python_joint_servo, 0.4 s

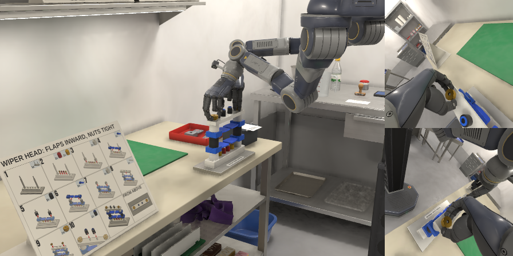R joints 34 75 -87 58 113 -85 -93, 522 -149 1088, 1 0 -100, -39 92 0, 25, tips 15 25 125, 24 67 126, 7 64 126, -10 41 66, -21 39 59. L joints -53 52 35 61 -66 -106 86, 523 31 1088, 0 0 -100, -26 -97 0, 25, tips 15 -24 124, 24 -64 126, 6 -65 125, -10 -40 66, -22 -39 59. Torso joints 779. Base. Camera -304 1421 1509, 53 -80 -28, -83 -55 0
right.servo_j([0.585, 1.312, -1.520, 1.004, 1.969, -1.475, -1.616])
right.gripper.move(0.025)
right.move_thumb(0.015, 0.025, 0.125)
right.move_index(0.024, 0.067, 0.126)
right.move_middle(0.007, 0.064, 0.126)
right.move_ring(-0.010, 0.041, 0.066)
right.move_little(-0.021, 0.039, 0.059)
left.servo_j([-0.924, 0.905, 0.610, 1.062, -1.158, -1.850, 1.501])
left.gripper.move(0.025)
left.move_thumb(0.015, -0.024, 0.124)
left.move_index(0.024, -0.064, 0.126)
left.move_middle(0.006, -0.065, 0.125)
left.move_ring(-0.010, -0.040, 0.066)
left.move_little(-0.022, -0.039, 0.059)
torso.move(0.779)
base.move(0.000, 0.000, 0.000)

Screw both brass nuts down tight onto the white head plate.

right.servo_j([0.699, 1.295, -1.544, 1.158, 1.935, -1.298, -1.355])
right.gripper.move(0.007)
right.move_thumb(0.016, 0.039, 0.122)
right.move_index(0.023, 0.061, 0.124)
right.move_middle(0.007, 0.060, 0.123)
right.move_ring(-0.010, 0.041, 0.063)
right.move_little(-0.020, 0.039, 0.056)
left.servo_j([-0.960, 0.805, 0.578, 1.227, -1.083, -1.754, 1.245])
left.gripper.move(0.007)
left.move_thumb(0.016, -0.041, 0.121)
left.move_index(0.023, -0.057, 0.124)
left.move_middle(0.006, -0.059, 0.123)
left.move_ring(-0.010, -0.040, 0.063)
left.move_little(-0.021, -0.039, 0.056)
